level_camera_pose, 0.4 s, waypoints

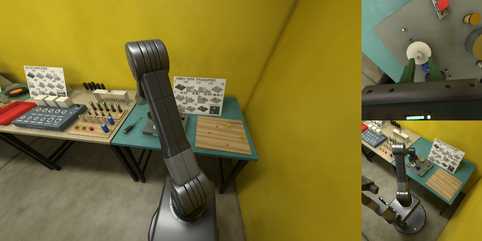R -160 605 609, 0 100 0, 59 0 81, 27. Base. Head 8 43. Camera 1527, 0 69 72, 100 0 0
R460651402500600500559500581027 B500500500 E500500

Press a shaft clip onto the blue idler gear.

R483647401500600500559500581030
